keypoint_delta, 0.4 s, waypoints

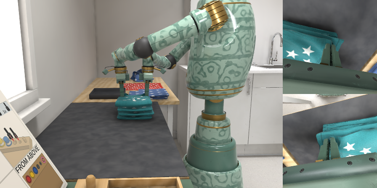R 27 281 1418, -5 100 4, 5 4 -100, 6. L -108 283 1412, 4 100 4, -5 -4 100, 2. Base. Camera 1180, 0 20 98, 100 1 0

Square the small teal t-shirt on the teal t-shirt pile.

R501502490500498512501500503 L499501490501500503501500512 B500500500
